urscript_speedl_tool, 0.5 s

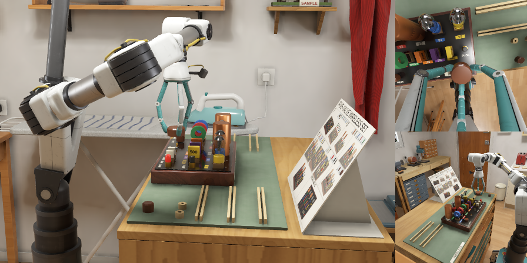R -60 353 1535, 0 100 0, -69 0 -72, 46, tips 0 -27 205, 25 16 205, -26 16 205. Base. Camera 527, 0 23 97, 100 -1 0

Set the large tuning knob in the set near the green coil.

speedl(in_tool([-0.173, -0.184, 0.008, 0.01, 0.00, -0.39]), a=5)
rq_move(210)
set_thumb([0.000, 0.000, 0.000])
set_index([0.000, 0.000, 0.000])
set_middle([0.000, 0.000, 0.000])
set_base([0.000, 0.000, 0.000])
